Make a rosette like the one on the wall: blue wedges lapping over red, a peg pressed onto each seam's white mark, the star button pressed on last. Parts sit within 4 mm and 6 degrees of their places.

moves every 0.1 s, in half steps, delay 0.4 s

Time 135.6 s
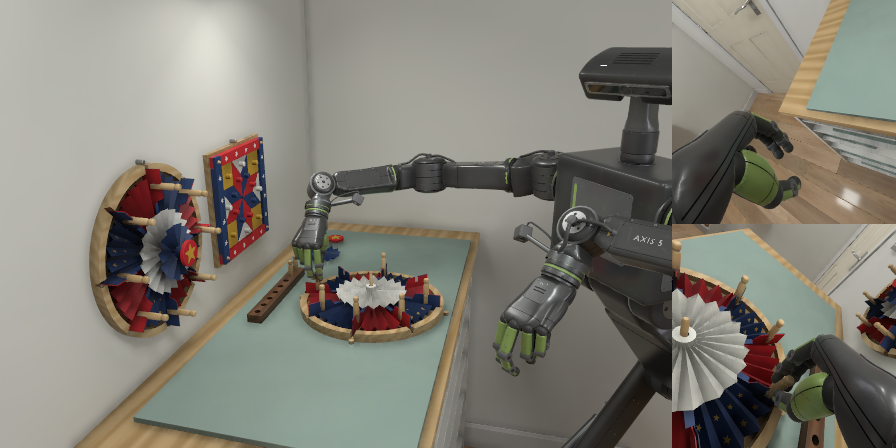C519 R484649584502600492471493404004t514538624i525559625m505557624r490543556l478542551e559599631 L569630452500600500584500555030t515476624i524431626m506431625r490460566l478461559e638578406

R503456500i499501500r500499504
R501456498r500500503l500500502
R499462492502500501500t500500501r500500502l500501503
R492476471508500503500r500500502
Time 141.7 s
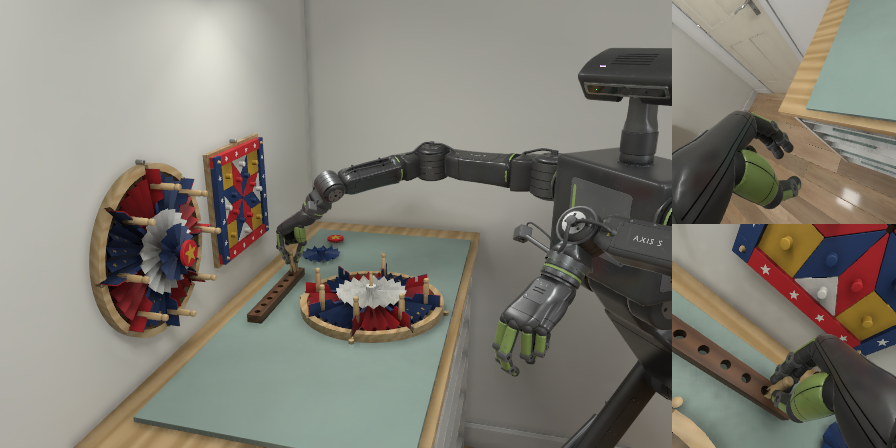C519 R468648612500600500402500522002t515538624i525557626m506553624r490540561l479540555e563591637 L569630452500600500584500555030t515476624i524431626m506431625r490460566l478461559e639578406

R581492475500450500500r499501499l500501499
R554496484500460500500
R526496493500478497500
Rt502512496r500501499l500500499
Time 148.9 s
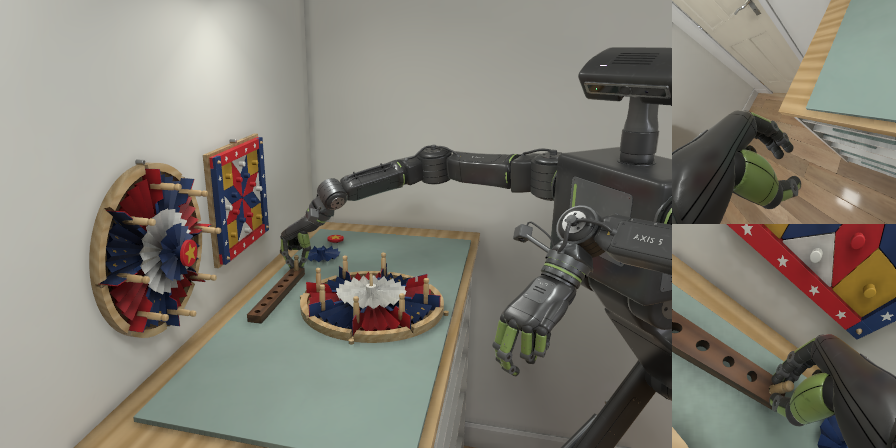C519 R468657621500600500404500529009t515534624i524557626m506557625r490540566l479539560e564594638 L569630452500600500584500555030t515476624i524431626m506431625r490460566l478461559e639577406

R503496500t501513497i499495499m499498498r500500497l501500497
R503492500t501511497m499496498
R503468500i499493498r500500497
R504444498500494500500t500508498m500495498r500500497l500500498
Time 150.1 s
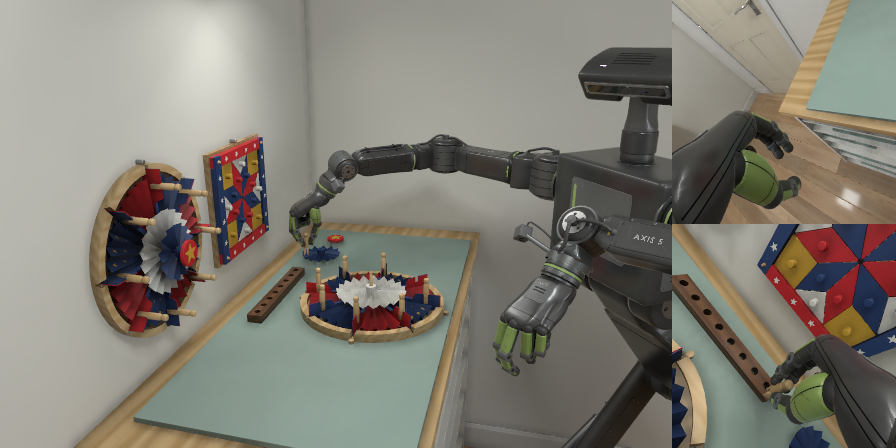C519 R478638617500600500401500488004t515535624i524555626m506554625r491540559l479540554e572590646 L569630452500600500584500555030t515476624i524431626m506431625r490460566l478461559e639577406

R609492456500426497500l500501499
R607498455500426497500
R606504457500426497500t502512496m500496498r500502499
R603512457500426497500
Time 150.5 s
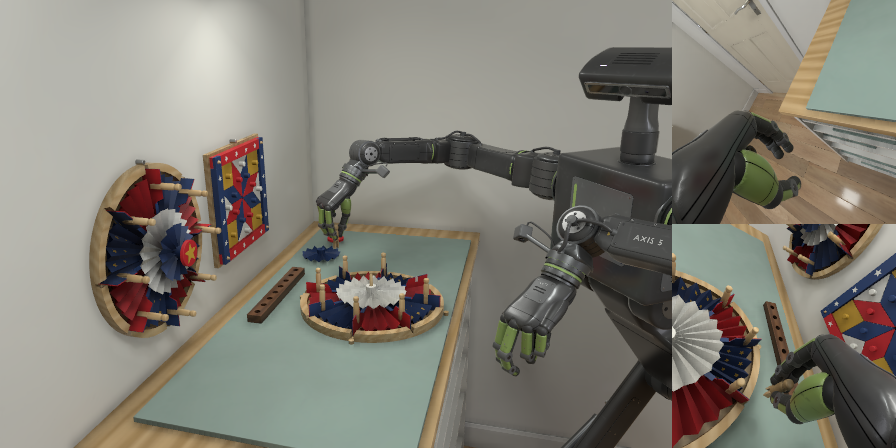C519 R498632609499600501422500438004t515536624i525555626m506554625r491541557l478541552e584590655 L569630452500600500584500555030t515476624i524431626m506431625r490460566l478461559e638578406

R599518459500426497500
R595522461500426497500
R584526465501428498500
R572528470501432498500i497490496
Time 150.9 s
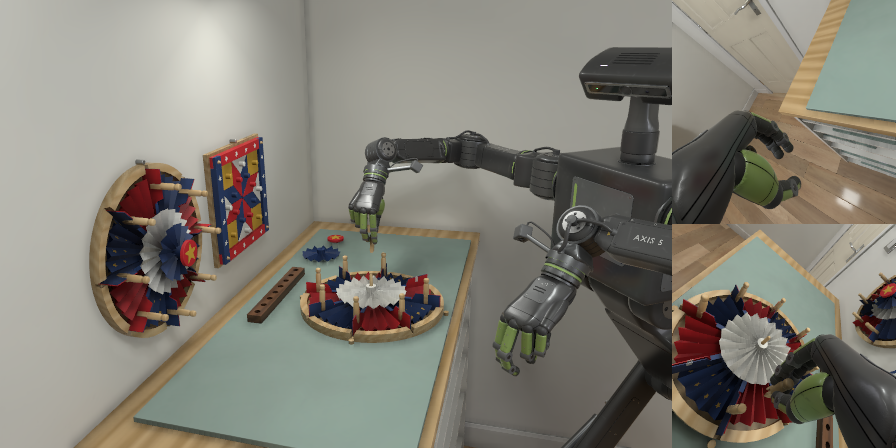C519 R521632599499600501467500406003t515537624i525555626m506553624r490542556l478542551e591590658 L569630452500600500584500555030t515476624i524431626m506431625r490460566l478461559e638578406

R549526480500442497500
R529520490500456497500
R512510494498476499500t502510497i497491496m500498499
Rt502508498i497492497m500499500
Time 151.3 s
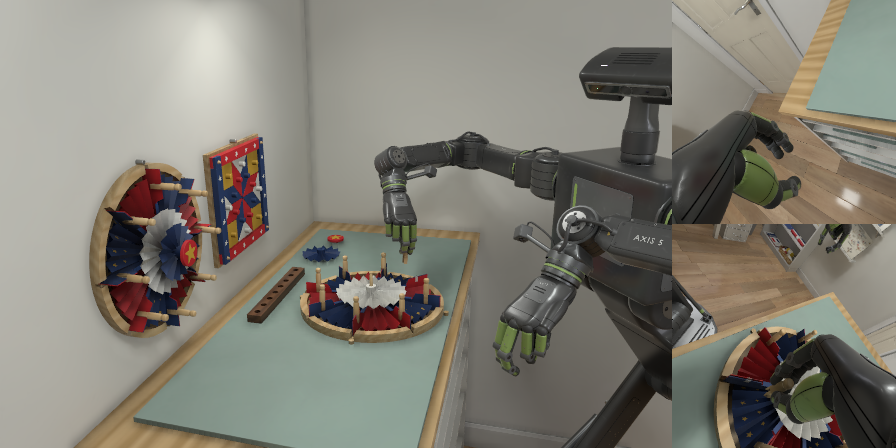C519 R540637591499600501521501402003t515537624i525555626m506553624r490543556l478542551e592591659 L569630452500600500584500555030t515476624i524431626m506431625r490460566l478461559e638578406

R503498500
hold
R503498500503504500500t502508497
R500502497504514498500
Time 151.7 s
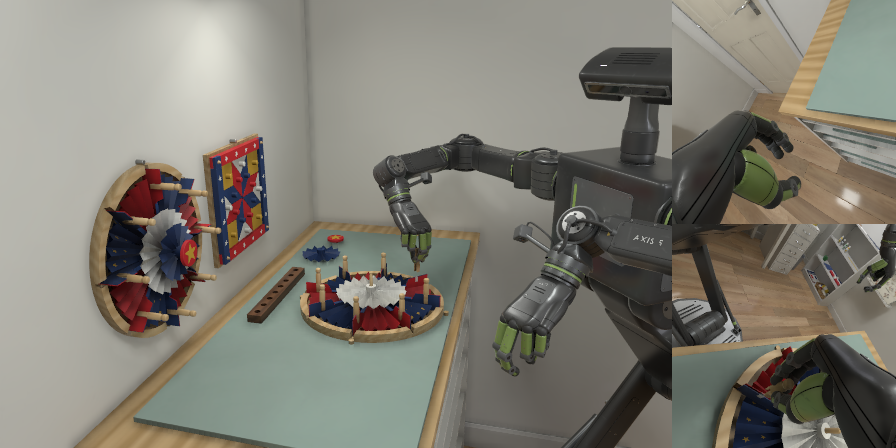C519 R545641589500600499547500412003t515537624i524555626m506553624r490543556l478542551e588592657 L569630452500600500584500555030t515476624i524431626m506431625r490460566l478461559e638578406

R498508496504520495500
R501516498504514495500
R503522500501506498500
R504522498
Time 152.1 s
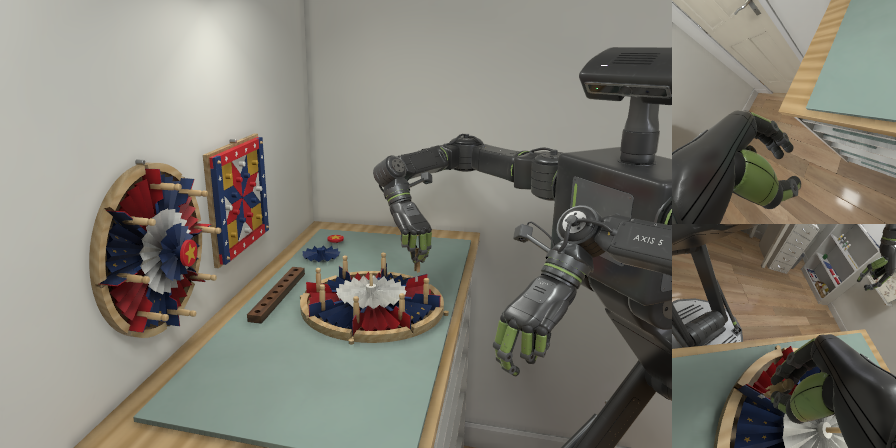C519 R545641589500600501544500410003t515536624i524556626m506553625r490543556l478542551e588592657 L569630452500600500584500555030t515476624i524431626m506431625r490460566l478461559e638578406

R503520500
R503516500
R502518501t502509497i498490496
Rt502511497m500498499
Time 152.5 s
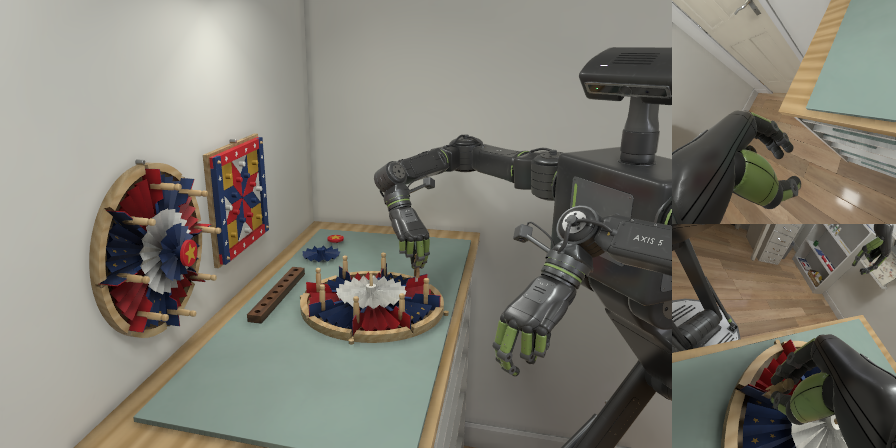C519 R545646588503600502536501407003t515536624i524556626m506553625r490543556l478542551e588592657 L569630452500600500584500555030t515476624i524431626m506431625r490460566l478461559e638578406

R502506501t502512496i498489496
Rt502513496
hold
Rt502509497i498492497
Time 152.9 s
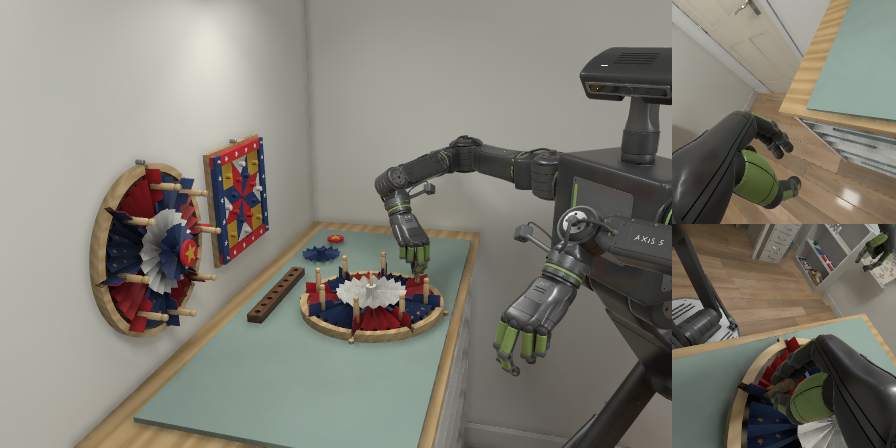C519 R545649588503600502536501407003t515536624i524555626m506553624r490543556l478542551e588592657 L569630452500600500584500555030t515476624i524431626m506431625r490460566l478461559e638578406

R503500500t501503499i499497499m500499500
R503498500t500499500i500501500m500501500
R503498500t500497500i500504500m500503500
Rt500495500i500505500m500506500
R503492500t500490500i500513499m500514500r500500503l501498503
R502482501i499510500m500513501r500499504l500499503
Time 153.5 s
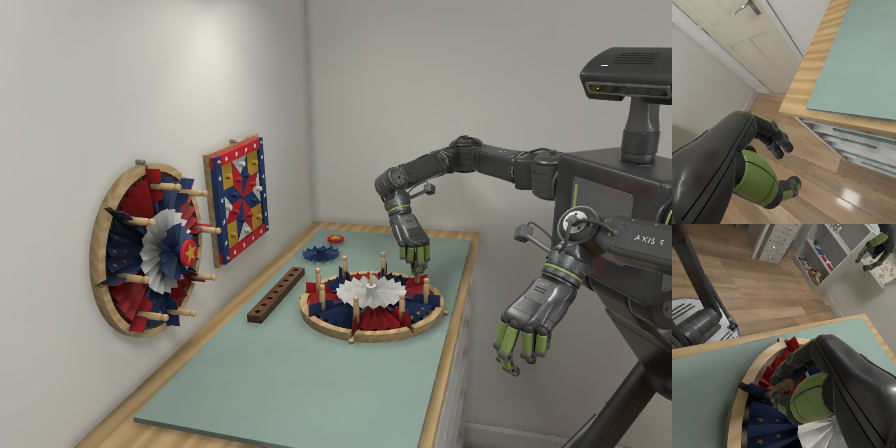C519 R545649588503600502536501407003t515536624i525555626m506553624r490543556l478542551e588593657 L569630452500600500584500555030t515476624i524431626m506431625r490460566l478461559e638578406

R502468501t500497501i499506500m501508501r500498507l500499504
R503456500l500499502
R504456498i500499500r500500503l501497504
R505464491m500499500r500500502l501498503
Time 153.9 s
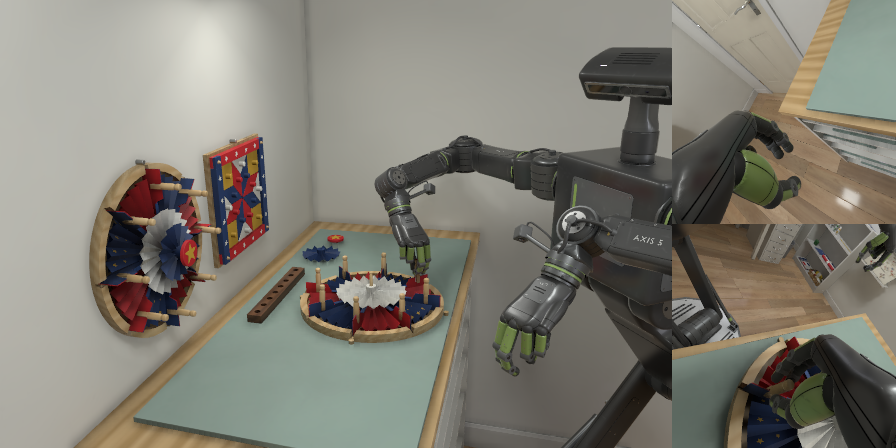C519 R545648588503600502536501407015t515530624i525561626m506559624r490543556l478542551e588592657 L569630452500600500584500555030t515476624i524431626m506431625r490460566l478461559e638578406

R510480475498500503500r500500502l501499503
R511492463495500506500
R508500473r500500502e497494498
R503506492r500499501l500501501
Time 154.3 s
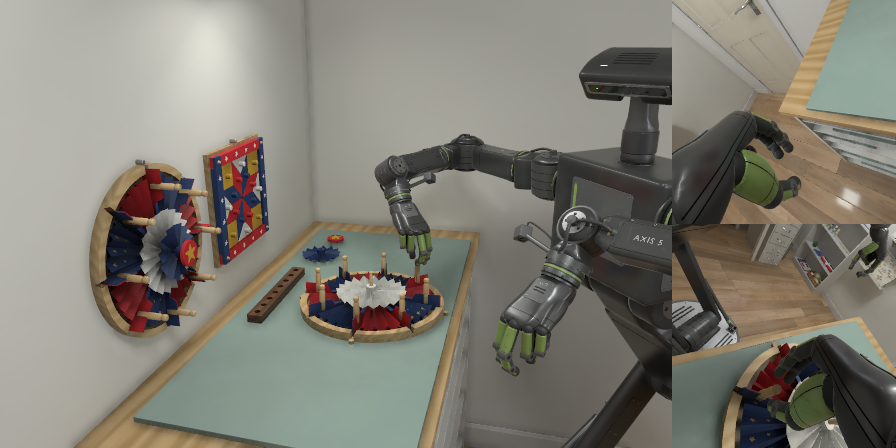C519 R545640588503600502536501407025t515527625i524567626m507567625r490541563l478540556e588592657 L569630452500600500584500555030t515476624i524431626m506431625r490460566l478461559e638578406

R502510501
R502514501
R502512501
R503516502t501499500
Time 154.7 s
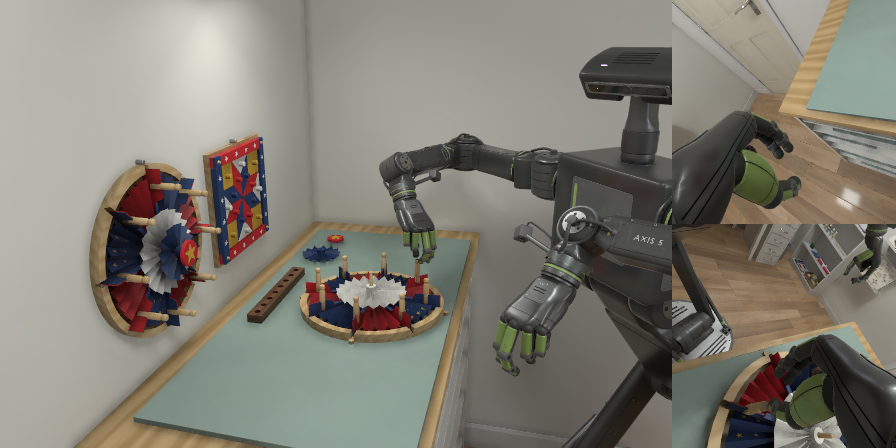C519 R547638583500600500536500407024t515527625i524567625m506566625r490541565l479539559e587591656 L569630452500600500584500555030t515476624i524431626m506431625r490460566l478461559e638577406

R502520501
R502522501
R502518504t502497501
Rt503497501
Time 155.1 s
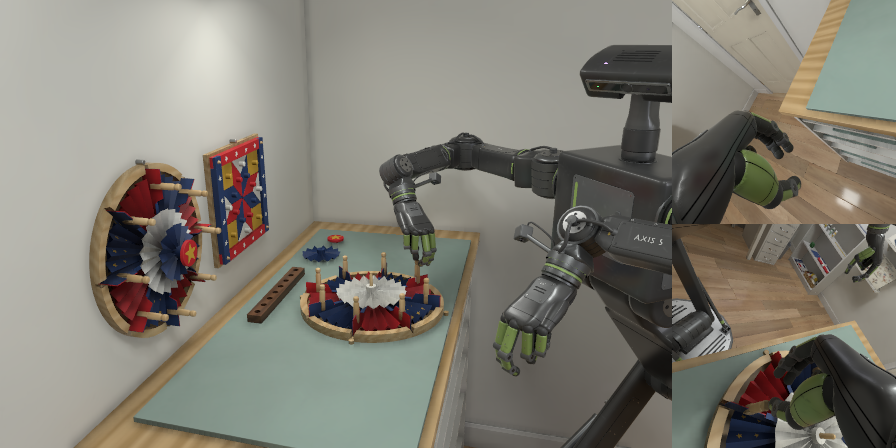C519 R546640583500600500536500407023t514529624i524567625m506566625r490540566l479539559e587591656 L569630452500600500584500555030t515476624i524431626m506431625r490460566l478461559e638577406

R503512502
Rt503496501
hold
Rt502496501
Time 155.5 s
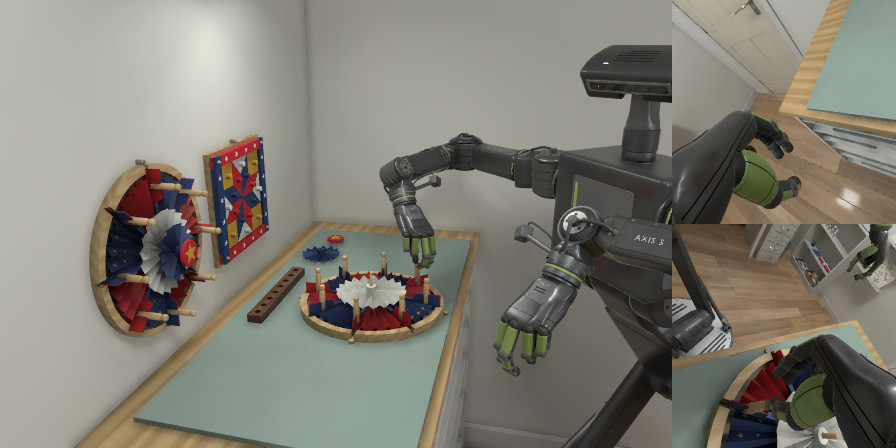C519 R546641583499600501536501407023t514529624i524567625m506566625r490540566l479539559e587591656 L569630452500600500584500555030t515476624i524431626m506431625r490460566l478461559e638577406

hold
R503510502t502493501i500503500m500503500
R502494504498504499500t501492501
R501474506498510499500i500502500
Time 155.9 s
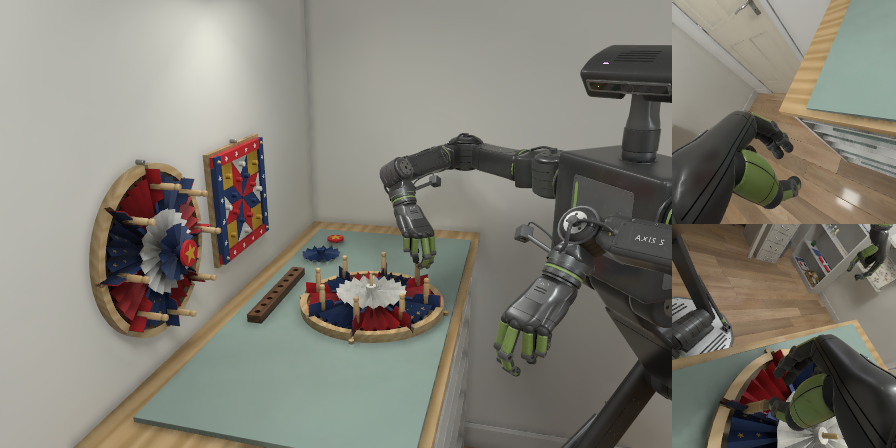C519 R546641582499600501536501407023t515528624i524567625m506566625r490540566l479539559e587591656 L569630452500600500584500555030t515476624i524431626m506431625r490460566l478461559e638577406

R485462522498528499500t500498500
R468468543500546500500t499502500
R449484564499558502500t499503500
R436498580499562502500t499503500
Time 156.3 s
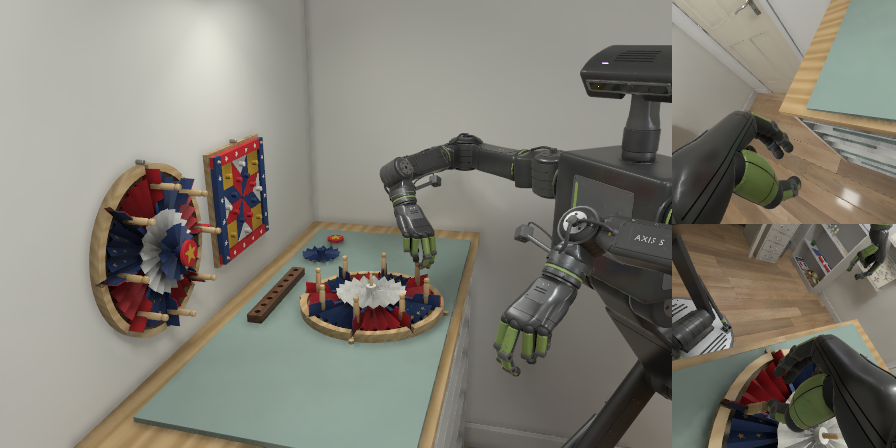C519 R546641583500600501535501406030t516524625i524569625m506568625r490540566l479539559e587591656 L569630452500600500584500555030t515476624i524431626m506431625r490460566l478461559e638577406

R431508586500558500500
R429512586500556500500
R429514586502554501500
R430516585502552501500
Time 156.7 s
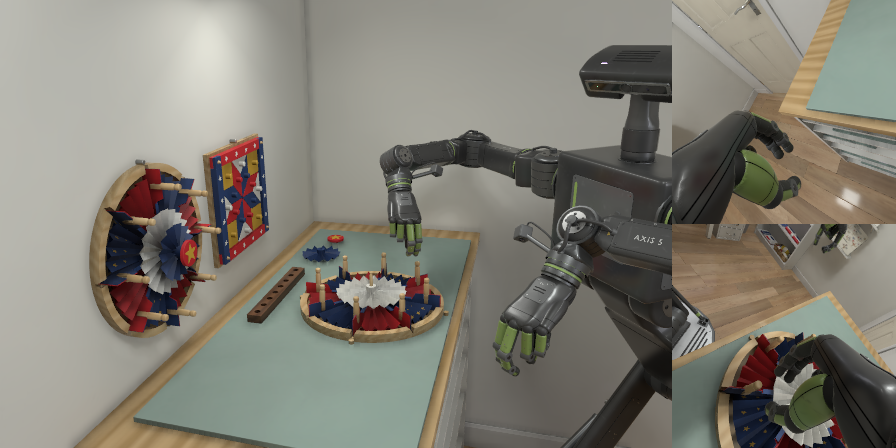C519 R539635592500600500505500400032t516522625i524569626m506569625r490540566l479539559e595590660 L569630452500600500584500555030t515476624i524431626m506431625r490460566l478461559e638577406

R430520585500552503500
R430522585500550503500
R430522585502550501500
R430524585500552500500
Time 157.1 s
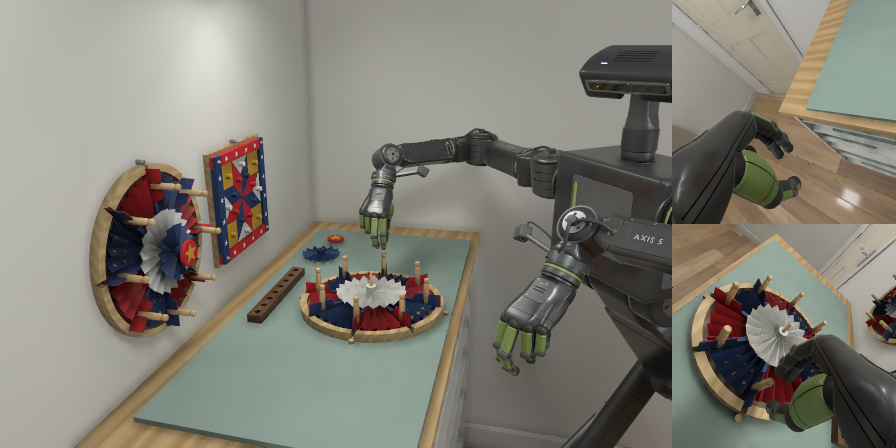C519 R523638611501600500462500408030t515524625i524569626m506569625r490540566l479539559e599589661 L569630452500600500584500555030t515476624i524431626m506431625r490460566l478461559e638577406

R431526580502554501500
R431528580502556501500
R433528577502558501500
R438528571502558501500
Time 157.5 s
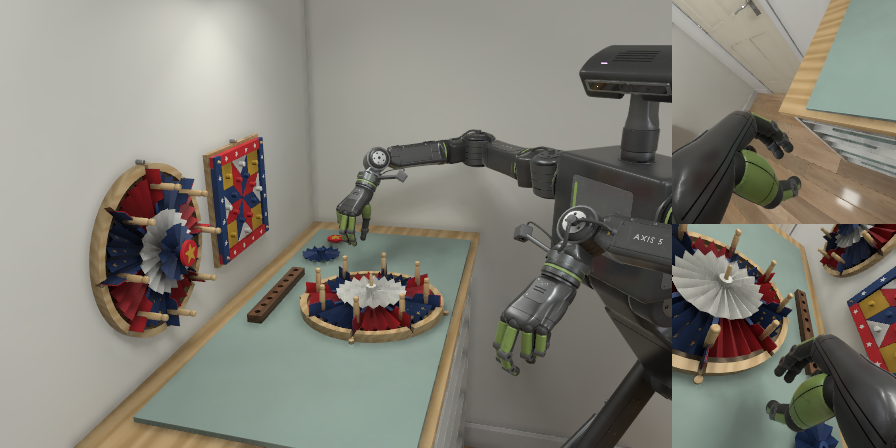C519 R508644631501600500429500429030t515524625i524569626m506569625r490540566l479539559e597590661 L569630452500600500584500555030t515476624i524431626m506431625r490460566l478461559e638577406

R453522552500552503500e467504484
R474514530500542503500
R488504511502524501500
R499500502503508500500
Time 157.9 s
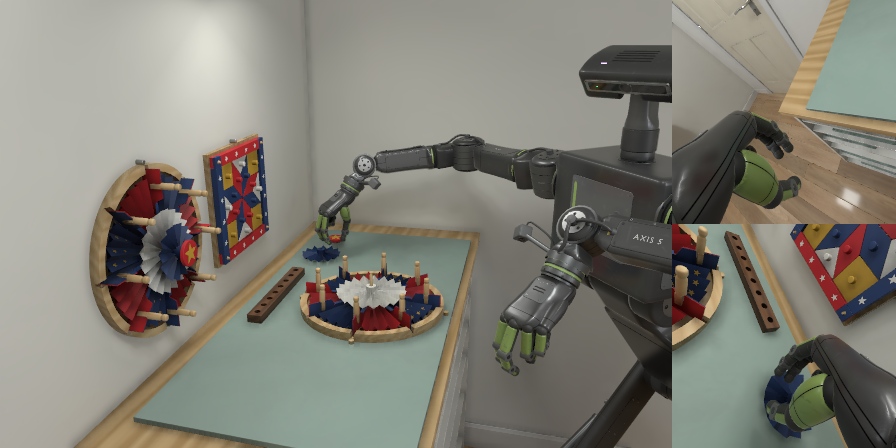C519 R493650650501600500406501465030t515524625i524569626m506569625r490540566l479539559e589592657 L569630452500600500584500555030t515476624i524431626m506431625r490460566l478461559e638577406

R502496497502502501500
hold
hold
R496510502
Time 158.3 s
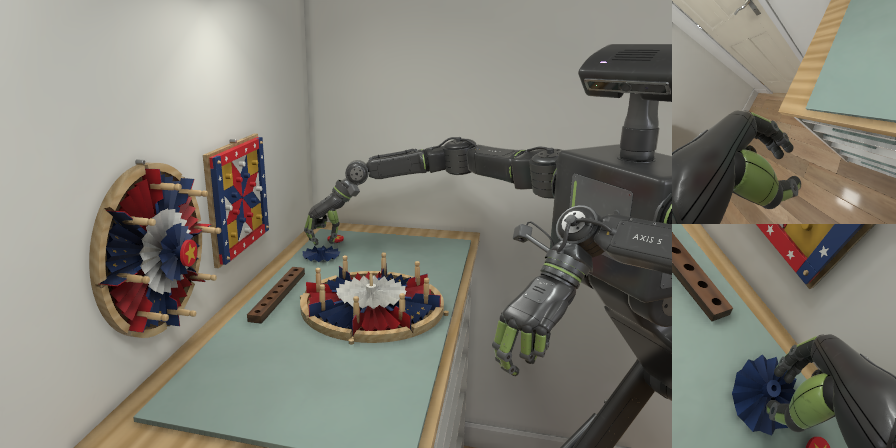C519 R485654658500600499400500495030t515524625i524569626m506569625r490540566l479539559e584593654 L569630452500600500584500555030t515476624i524431626m506431625r490460566l478461559e638577406

R491522505
R493524502
R500518500t500506500i500494500m500495500
R503512500
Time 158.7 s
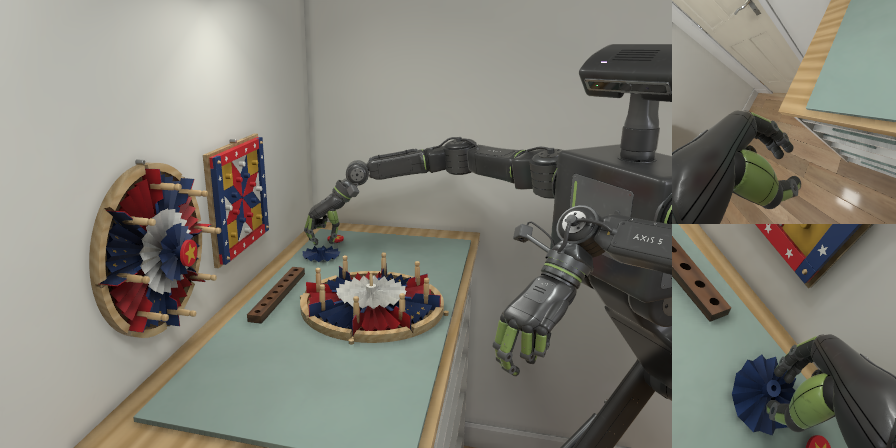C519 R485654658500600500400500496030t515524625i524569626m506569625r490540566l479539559e584593655 L569630452500600500584500555030t515476624i524431626m506431625r490460566l478461559e638577406

R503506500t500506500i500494500
Rt499505500i500494500m500495500
Rt499506499i500499499m500495500
Rt500501499m500495500
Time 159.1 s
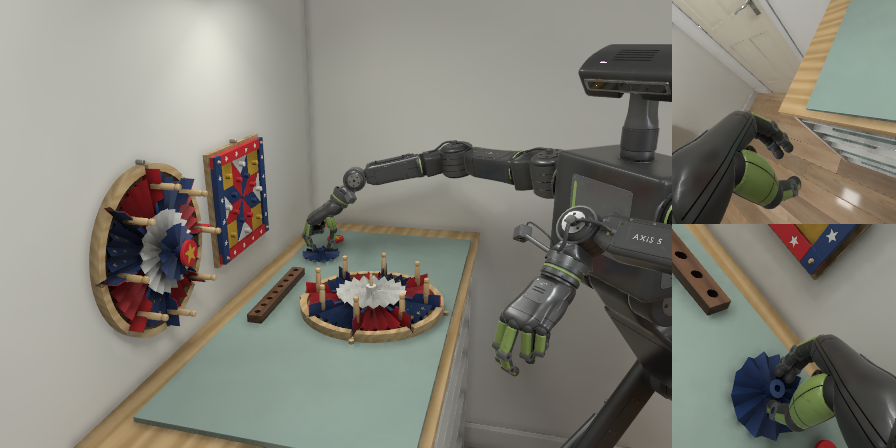C519 R484659659500600500400500496028t515525625i524568626m506568625r490540566l479539559e582595653 L569630452500600500584500555030t515476624i524431626m506431625r490460566l478461559e638577406

Rt500505498i499496499m500499499
Rt501507498i499495499r500500497l500500498
R504498498
R504496498r500500497l500500497
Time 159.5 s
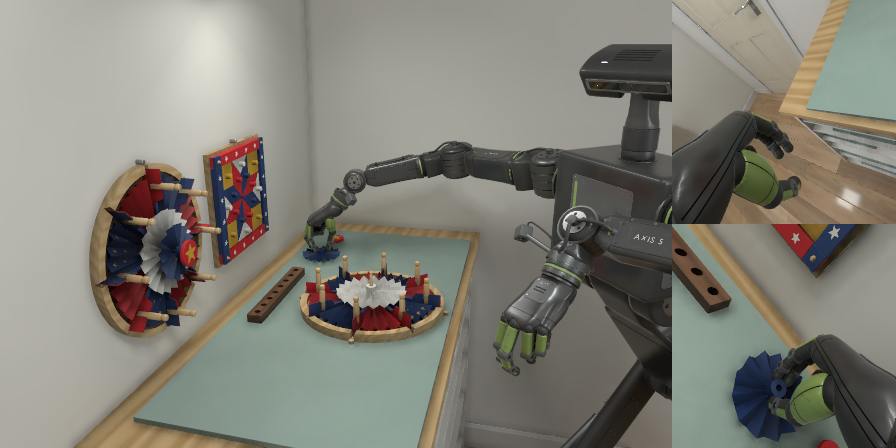C519 R484660659500600500400500496018t515530625i524563626m506563626r490540566l479539559e581595653 L569630452500600500584500555030t515476624i524431626m506431625r490460566l478461559e638577406

Rm500498499r500500497
Rl500500498
hold
Rr500501499l500501498
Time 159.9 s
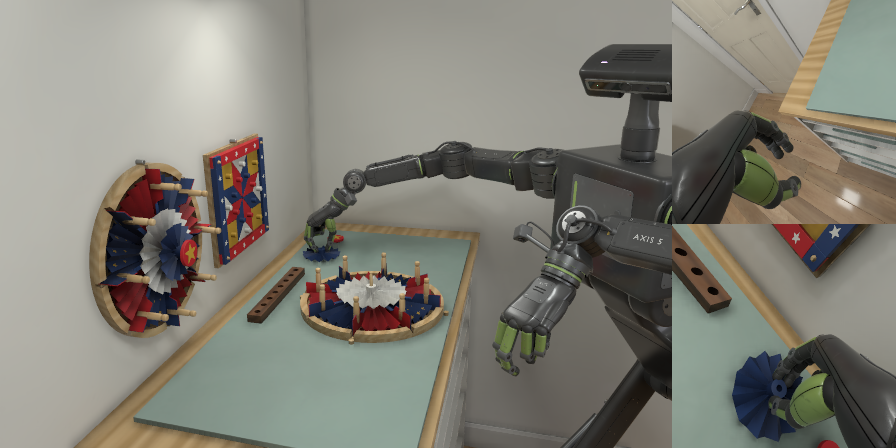C519 R484660659500600500400500496017t515530624i524562625m506563625r490540564l479539558e581595653 L569630452500600500584500555030t515476624i524431626m506431625r490460566l478461559e638577406

hold
R502492497
R505472491
R511450480
R519436457500498500500
R530432434
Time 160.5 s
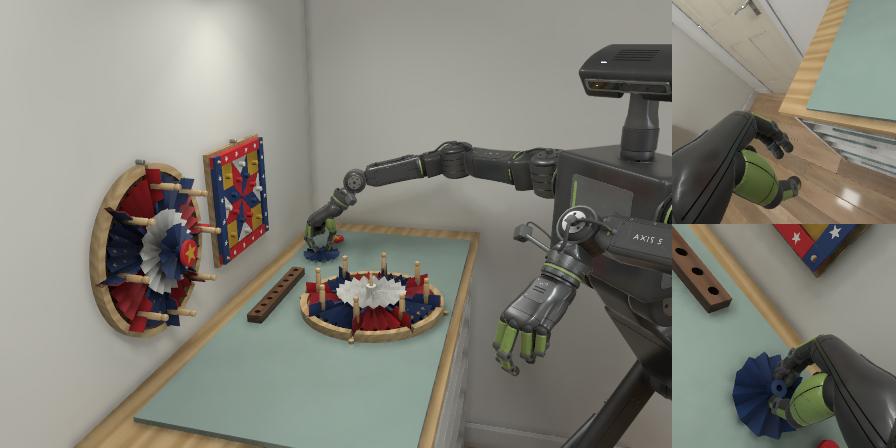C519 R484660659500600500400500496017t515531624i524562625m507563625r490541560l478540554e581595653 L569630452500600500584500555030t515476624i524431626m506431625r490460566l478461559e638577406

R534436415
R538442405
R540450399
R543460398500498500500
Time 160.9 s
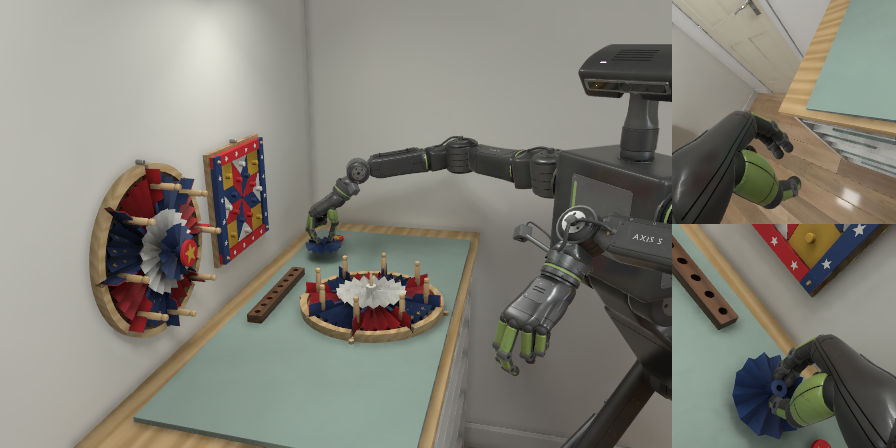C519 R486650652500600500400500495017t515531624i524562625m507563625r490541560l478540554e585592655 L569630452500600500584500555030t515476624i524431626m506431625r490460566l478461559e638577406

R542466396
R544470394
R543474391
R542480393
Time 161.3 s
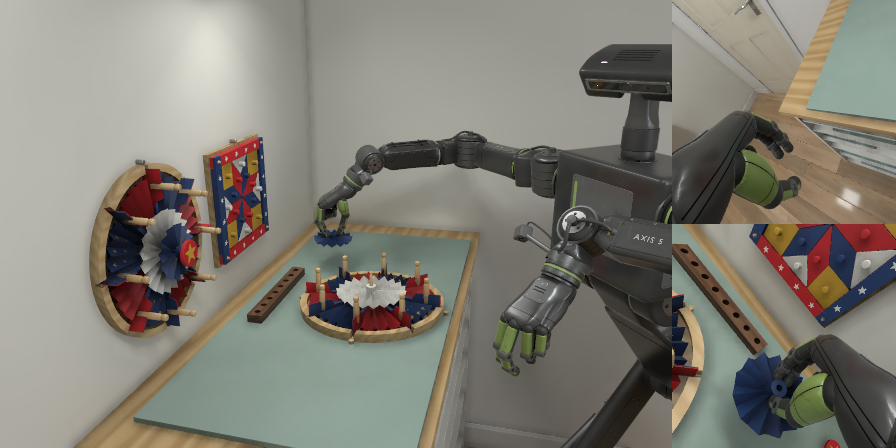C519 R494639631500600500400500495017t515531624i524562625m507562625r490541560l478540554e591590658 L569630452500600500584500555030t515476624i524431626m506431625r490460566l478461559e638577406

R542486393e464494481 Le502500501
R545492392500498500500
R544496394
R541504400
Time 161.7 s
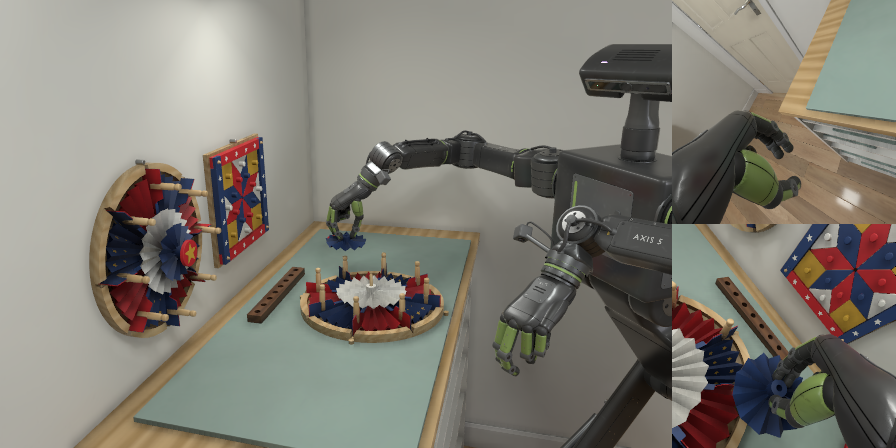C519 R503633608500600500400500494016t515531624i524562625m507562625r490541560l478540554e589590657 L569630452500600500584500555030t515476624i524431626m506431625r490460566l478461559e638577406

R533510417
R524512437498498499500
R516508467
hold
